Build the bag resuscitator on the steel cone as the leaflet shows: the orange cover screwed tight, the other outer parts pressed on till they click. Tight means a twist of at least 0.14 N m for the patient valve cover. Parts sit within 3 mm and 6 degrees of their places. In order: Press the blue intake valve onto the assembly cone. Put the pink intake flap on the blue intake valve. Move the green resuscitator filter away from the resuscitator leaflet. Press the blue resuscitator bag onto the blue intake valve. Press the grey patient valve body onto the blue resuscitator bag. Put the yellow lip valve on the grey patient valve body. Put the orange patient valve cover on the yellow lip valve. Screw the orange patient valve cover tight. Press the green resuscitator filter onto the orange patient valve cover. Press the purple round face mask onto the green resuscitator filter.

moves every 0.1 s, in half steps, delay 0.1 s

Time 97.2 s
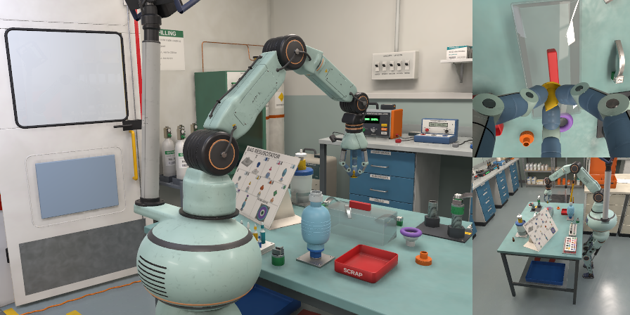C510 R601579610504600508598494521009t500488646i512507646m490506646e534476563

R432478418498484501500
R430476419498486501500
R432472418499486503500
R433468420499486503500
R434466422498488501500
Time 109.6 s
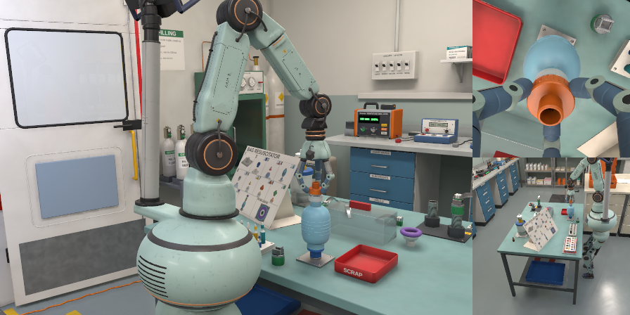C510 R558579558500600496437503577039t500472647i524513646m477514646e502454539

R500502500500544500500t500523489i472483483m525484486
R500504500500588500500t500527487i468480479m530481482
R500504500500606500500t500528486i467480478m530480481
R499504498500608500500
R499504498500608500500
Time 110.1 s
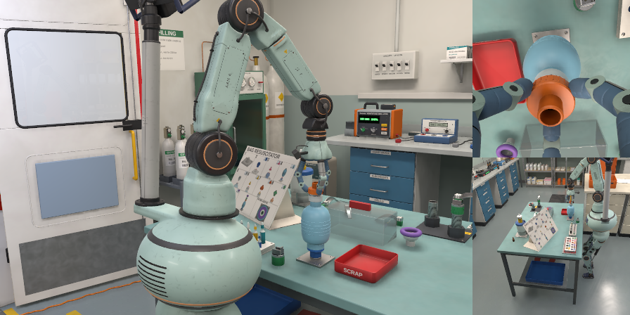C510 R558580558499600497493503600039t500472646i523514646m477514646e503454540

R500504500500606500500
R500504500501606502500
R500504500501608502500
R500504500500608500500
R500504500500606500500
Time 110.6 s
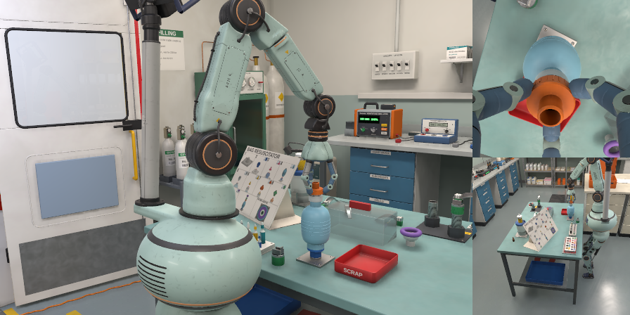C510 R558580558496600500580503561039t500473646i523514646m477514646e504454539

R500504500500608500500
R500504500500608500500
R498504501500606500500
R498504501500608500500
R500504500500606500500
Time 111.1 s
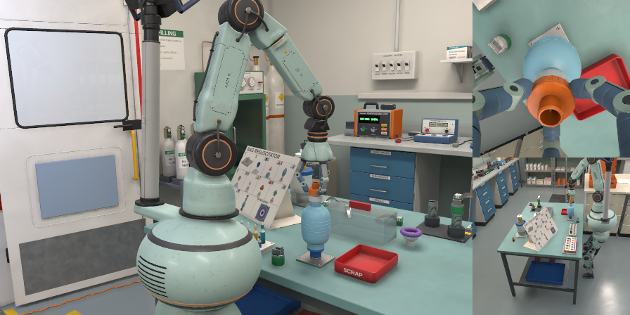C510 R558580558498600503594503466039t500473646i523514646m476514646e503454539

R500504500500606500500
R500504500500608500500
R500504500502608499500
R500504500502606499500
R498504501500606500500
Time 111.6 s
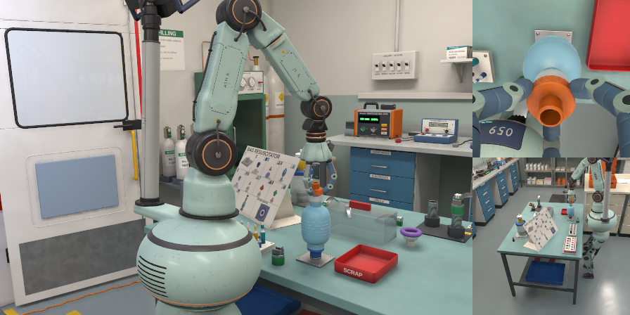C510 R558580558502600503523503403039t500473646i523514646m476514646e502453538

R499504503500606500500
R501504502500608500500
R500504500500608500500
R500504500500600500500
R500504500500564500500i468478477
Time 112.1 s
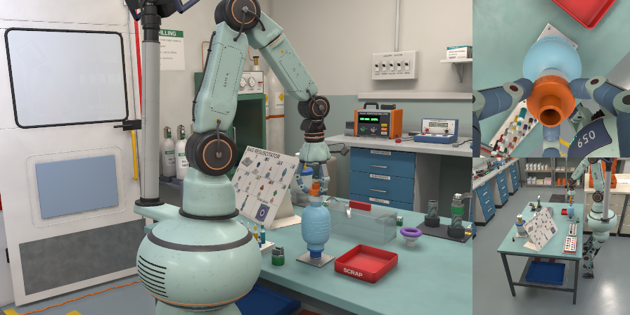C510 R558580558504600501432503427039t500473646i523514646m477514646e501453538

R500504500500524500500
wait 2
R500502500t500521490i475483485m524485487
R500500500t500507497i491494496m509495497
Rt500499500i501500500m499500500
R501500502500492500500t500497500i502502500m497502500
R501500502498456501500t500496500i504502500m496502500
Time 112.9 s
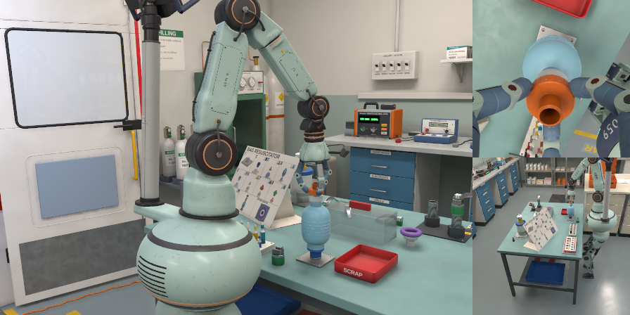C510 R558580558504600500419503441041t500471646i525514646m476514646e501453539

R500500500496420502500t500492500i507504500m493504500
R500500500496402502500t500494500i507504500
R500498500499398503500i504503500
R500498500499398503500i501501500
R500498500499398503500
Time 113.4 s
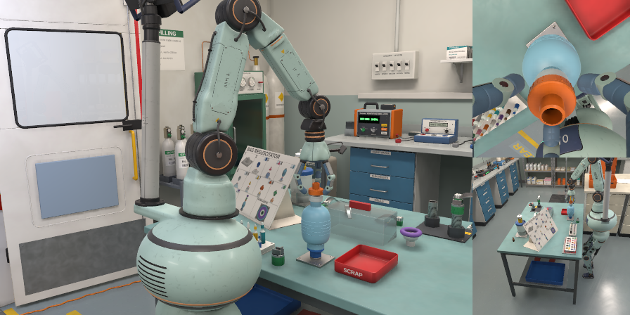C510 R558580559502600500475501403058t500463646i532519646m468518646e502453539

R500500500499396503500
R500500500499398503500
R500500500500398500500
R500500500500398500500
R500500500500398500500
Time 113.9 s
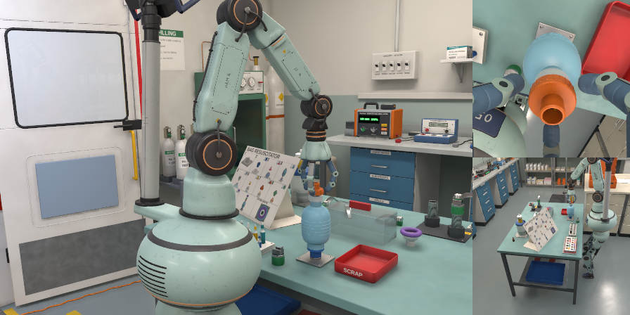C510 R558580559500600500564500424058t500463646i532519646m468519646e502453539

R500500500500398500500
R500500500500398500500
R500500500500398500500
R500500500500398500500
R500500500500398500500
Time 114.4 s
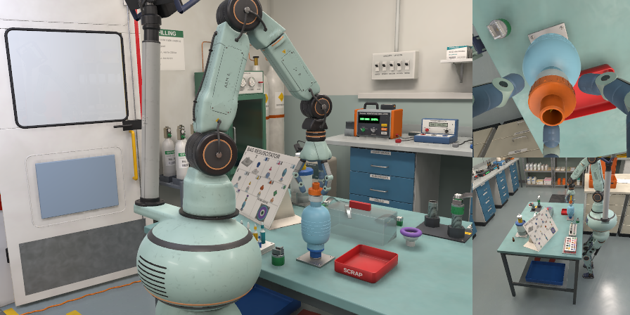C510 R558580559500600500600500508058t500463646i532519646m468519646e502453539

R500500500500398500500
R500500500500398500500
R500500500500398500500
R500500500500398500500
R500500500500398500500
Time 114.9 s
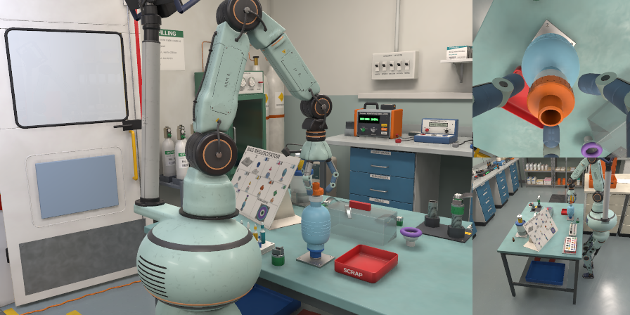C510 R558580559500600500551500586058t500463646i532519646m468519646e502453539

R500500500500404500500
R500500500500440500500
R500500500500480500500
hold
R500500500500500500500
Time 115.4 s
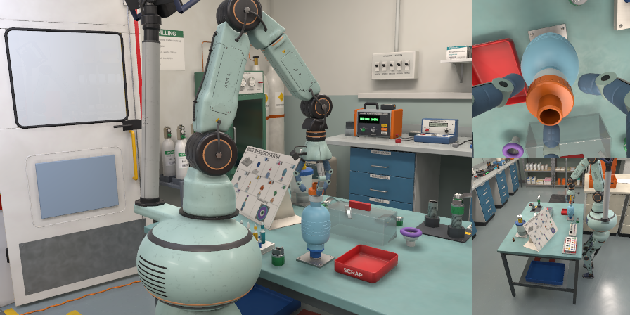C510 R558580559500600500489500599058t500463646i532519646m468519646e502453539

hold
Rt500504500i496497500m503498500
R502500499
Rt500504500i496497500
R503500501t500504500i496498500m503498500
Rt500504500i496498500m503498500
R500500500t500504500i496498500m503498500
